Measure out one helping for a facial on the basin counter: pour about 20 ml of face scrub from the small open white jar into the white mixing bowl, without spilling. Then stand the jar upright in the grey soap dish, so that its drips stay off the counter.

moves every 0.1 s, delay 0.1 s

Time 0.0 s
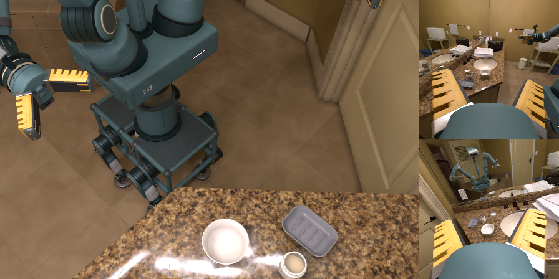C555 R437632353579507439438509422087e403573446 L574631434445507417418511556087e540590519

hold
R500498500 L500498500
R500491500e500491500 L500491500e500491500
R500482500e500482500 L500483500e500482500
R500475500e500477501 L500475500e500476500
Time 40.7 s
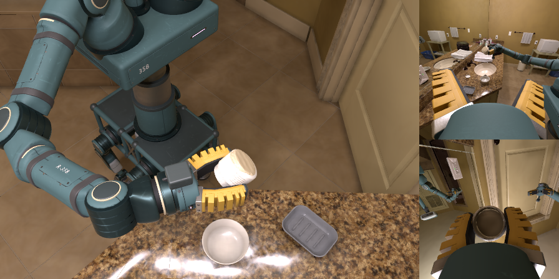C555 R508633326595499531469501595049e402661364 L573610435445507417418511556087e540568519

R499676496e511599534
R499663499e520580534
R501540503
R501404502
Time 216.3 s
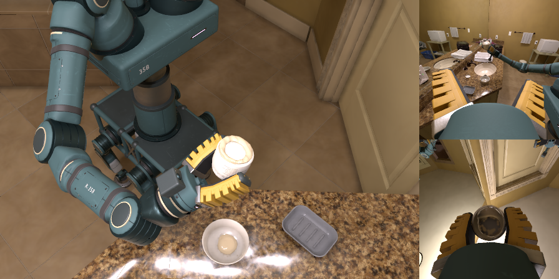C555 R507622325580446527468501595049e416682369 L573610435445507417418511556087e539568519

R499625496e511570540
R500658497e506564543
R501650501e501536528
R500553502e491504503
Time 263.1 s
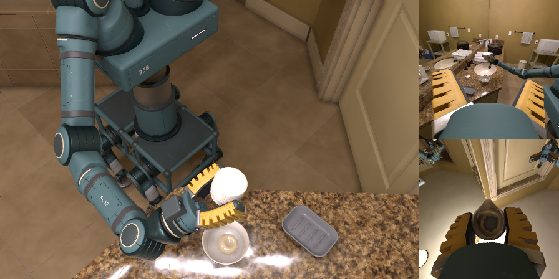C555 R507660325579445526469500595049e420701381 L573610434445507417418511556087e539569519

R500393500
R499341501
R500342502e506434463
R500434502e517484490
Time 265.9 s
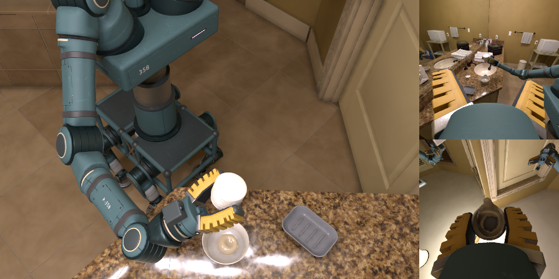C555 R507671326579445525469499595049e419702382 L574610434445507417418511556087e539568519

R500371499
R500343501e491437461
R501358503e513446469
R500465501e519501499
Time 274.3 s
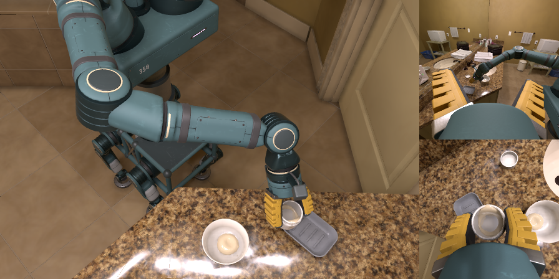C555 R547699334527579445410500456049e452641365 L574610434445507417418511556087e540568519

R535520500491488495500
R528524500495491497500
R518524500498495498500
R508517501500497499500
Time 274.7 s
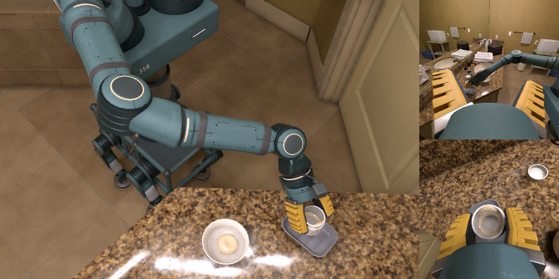C555 R560707334539571442417500444049e460649368 L574610434445507417417511555087e540568519

R502506500
hold
hold
hold
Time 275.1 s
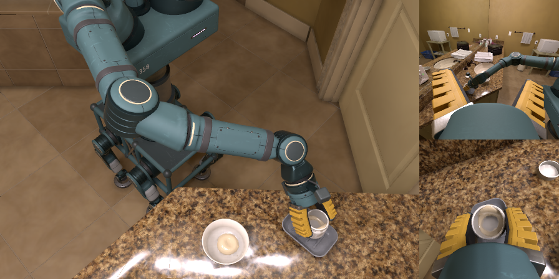C555 R561710334541571442418500442049e461650368 L574610434445507417418511556087e540568519

hold
R499500499
hold
hold
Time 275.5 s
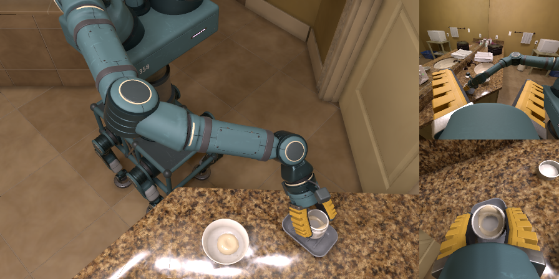C555 R561710334541571442418500442049e461650368 L574610434445507417418511556087e540568519

R500500499
hold
hold
hold
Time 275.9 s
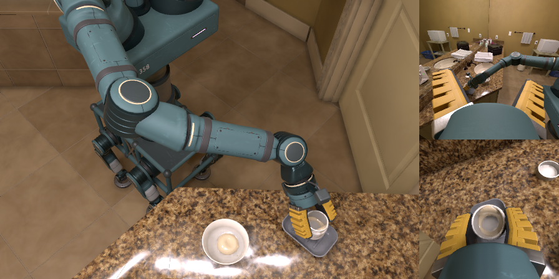C555 R561710334541571442418500442049e460650368 L574610434445507417418511556087e540568519

hold
hold
hold
hold
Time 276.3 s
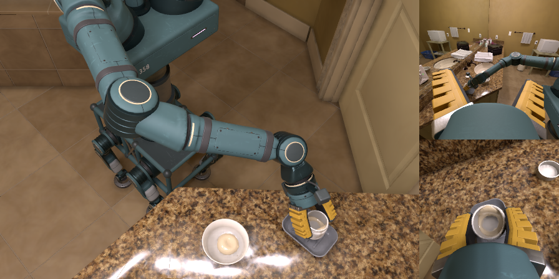C555 R561710334541571442418500442049e460650368 L574610434445507417418511556087e540568519

R500506500
R500512500
R500514500
R500512500
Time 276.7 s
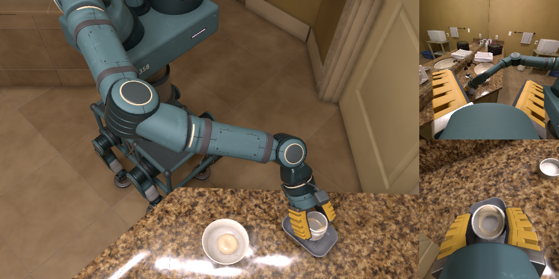C555 R561713334541571442418500442049e461651369 L574610434445507417418511556087e540568519

R500510500
R500507500
R500504501
hold
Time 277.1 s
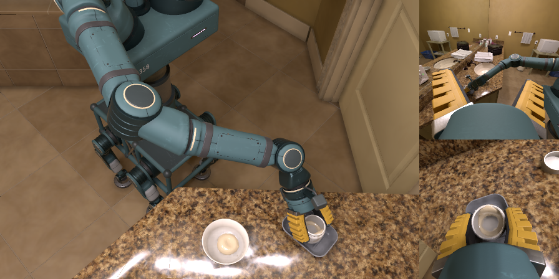C555 R561717334541571442418500442049e462654369 L574610434445507417418511556087e540568519

hold
hold
R500500500500500500522
hold
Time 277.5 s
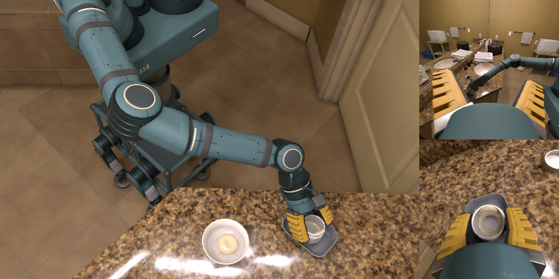C555 R561717334541571442418500442049e462654369 L574610434445507417418511556087e540568519

hold
hold
hold
hold
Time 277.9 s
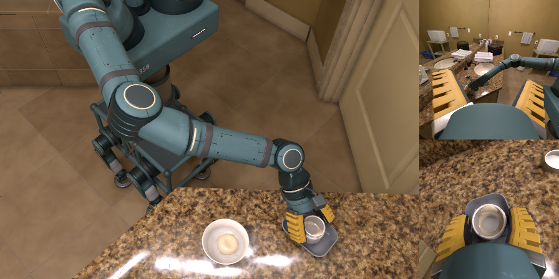C555 R561717334541571442418500442070e462654369 L574610434445507417418511556087e540568519

R500499500
R497492504
R494482509500500500509
R490469514
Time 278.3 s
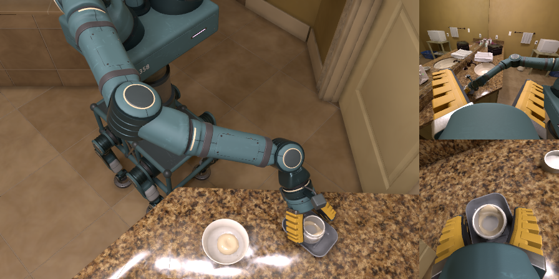C555 R560716335541571442418500442071e461653369 L574610434445507417418511556087e540568519

R487459519e484473491
R487455520e483472492 Le500501500
R488453518e484471494
R490461515
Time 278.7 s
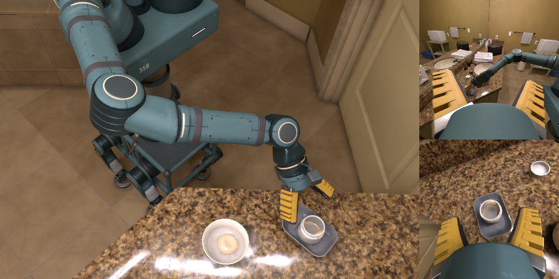C555 R556700341541570442418500442080e454643365 L574610434445507417418511556087e540568519

R493466511
R495480506
hold
R500500500
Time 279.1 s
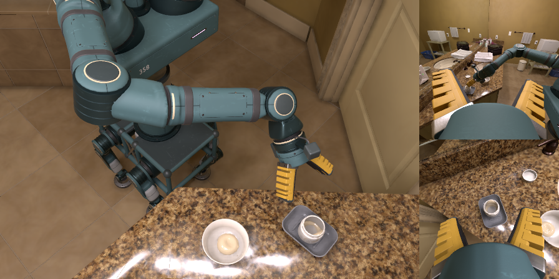C555 R552687346541571442418500442080e450634364 L574610434445507417418511556087e539569519

hold
hold
hold
hold
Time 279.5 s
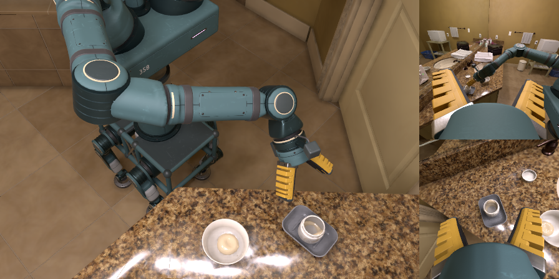C555 R552687346541571442418500442080e450634364 L574610434445507417418511556087e539569519

hold
hold
hold
hold
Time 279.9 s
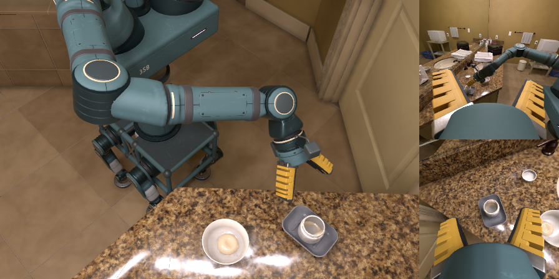C555 R552687346541571442418500442080e450634364 L574610434445507417418511556087e539569519

hold
hold
hold
hold
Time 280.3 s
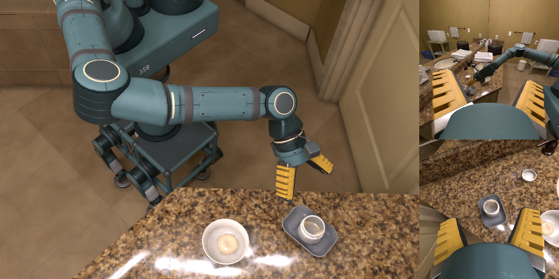C555 R552687346541571442418500442080e450634364 L574610434445507417418511556087e539569519

hold
hold
hold
hold
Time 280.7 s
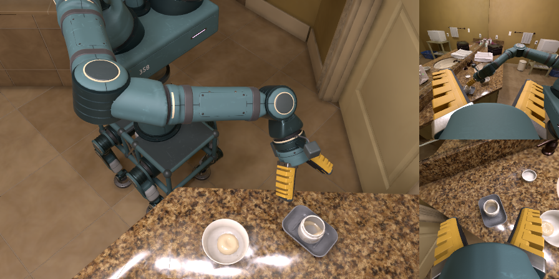C555 R552687346541571442418500442080e450634364 L574610434445507417418511556087e539569519

done
